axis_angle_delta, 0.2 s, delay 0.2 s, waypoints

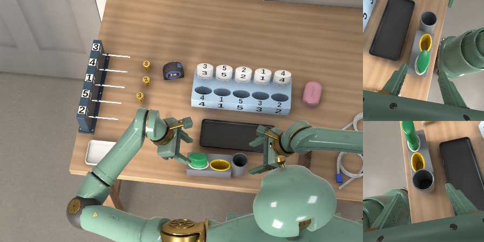R 413 34 118, 5 56 -83, 100 -8 0, 80. L 422 234 154, -3 -51 -86, -100 8 -1, 58. Camera -230 206 1711, 43 3 -90, 1 -100 -3

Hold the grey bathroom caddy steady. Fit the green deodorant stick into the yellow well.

right position: 0.4 3.0 -4.6; rotation: 0.71 -0.40 -0.58 0.8
left position: -0.1 -2.6 -4.7; rotation: -0.53 -0.05 0.84 0.1
